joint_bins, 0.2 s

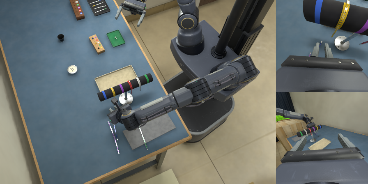R joints 46 4 -22 127 76 87 29, 352 -351 233, 84 54 -7, 54 -84 4, 110. L joints -9 72 2 39 22 68 89, 660 -47 64, -3 -67 -74, -100 4 0, 18. Torso joints 413. Camera 943 488 1402, -29 -36 -89, -80 60 2

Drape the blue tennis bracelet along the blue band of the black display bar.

128 128 128 128 128 128 128 255 125 139 128 120 128 126 128 42 128
